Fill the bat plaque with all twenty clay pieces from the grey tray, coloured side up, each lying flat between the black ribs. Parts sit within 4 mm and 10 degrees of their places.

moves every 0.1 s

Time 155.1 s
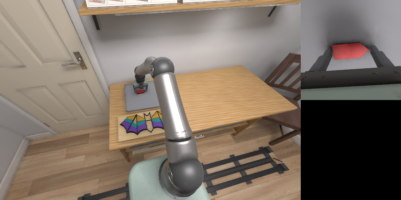C550 R479678425497599513597500525088e510568349 E486550

R500500500500500500460
R500500500500500500490
R500500500500500500490
R500500500500500500490
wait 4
R500491499
R501483497500501500500
R503479488500504500500
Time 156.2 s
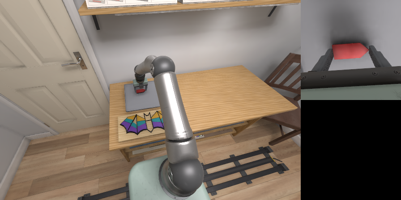C550 R479675425497599513597500525081e511566348 E486550

R506482476500508500500
R509487461500518500500
R512494450499528500500
R513498445499534500500
R514500444500536499500
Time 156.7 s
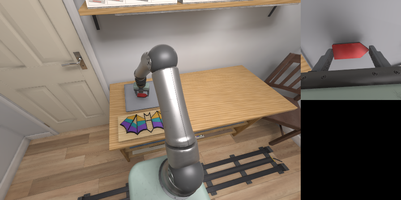C550 R484669402501599513599501484081e507548333 E486550

R514500443500536499500
R514500442499536500500
R514500443499536500500
R513500443499537500500
R513500443499537500500
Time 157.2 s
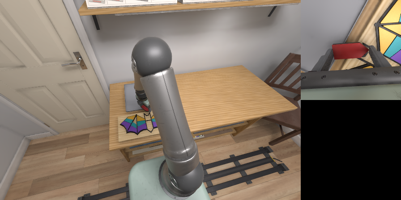C550 R490669374509599510571501429081e498536315 E486550

R513500443499535499500
R512501447499530499500
R510503454500523500500
R508506466500513500500
R505508478499506500500
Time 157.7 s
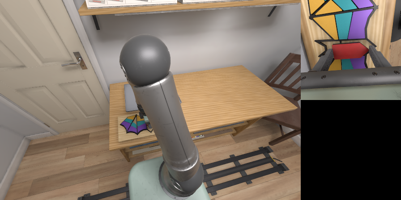C550 R497670344512599504522501402081e495531302 E486550

R502505489
hold
R500500499
hold
hold
hold
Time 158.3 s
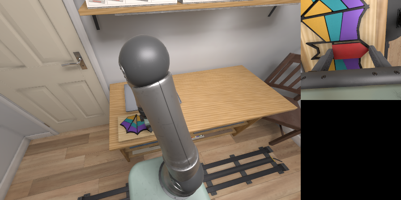C550 R498671341512599502520500402081e495531302 E486550

R500502501
R500505501
R500507500
R500508500
R500507500
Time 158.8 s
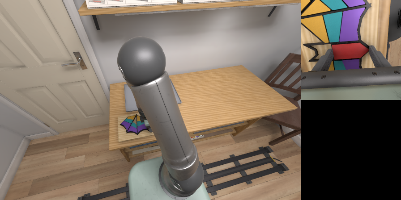C550 R498675341512599502520500402081e494533305 E486550

R500504500
hold
R500501500
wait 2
R500500500500500500510
R500500500500500500505
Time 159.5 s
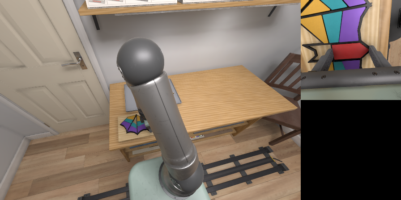C550 R498675341512599503520500402086e493533305 E486550

hold
hold
R500499500
R500493500
R501487502500500500460
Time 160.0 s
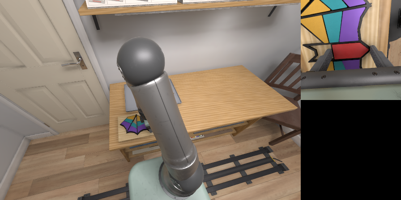C550 R498674341512599503520500402086e494533304 E486550

R507486512500500500460
R513489525500499501474
R521494538
R526497546500499502500
R527499551499498503500e524510532
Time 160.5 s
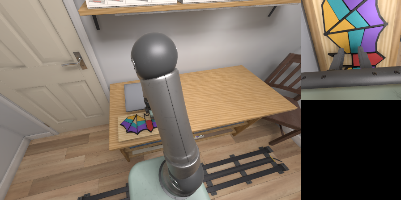C550 R505669354511599503521500402030e501532310 E486550

R529500552499498503500e525512533
R529500553500498502500e523514532
R529500553500498502500e522516530
R529500553500498503500e522519530
R528500553499498503500
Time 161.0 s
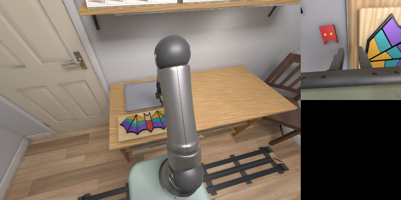C550 R522669386505600501525500403030e515541327 E486550

R528500553500498503500
R528501552500498503500
R528501549500499502500
R525504545500499502500
R518508533
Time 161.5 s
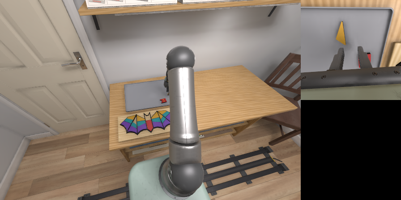C550 R536669411501600500528500404030e526556343 E486550

R512511521
R505508511
hold
hold
hold
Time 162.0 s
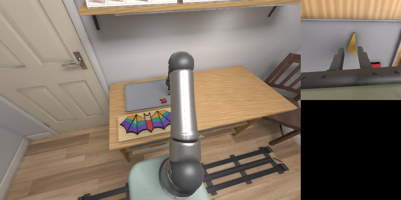C550 R541673419500600500528500404030e528562347 E486550

hold
R500507499
R500513499500499500500
R500512500
R500507500
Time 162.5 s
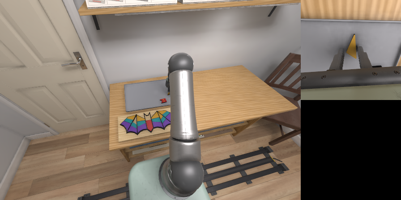C550 R541677419500600500529500404030e528564348 E486550

hold
hold
R500500500500500500469
hold
hold
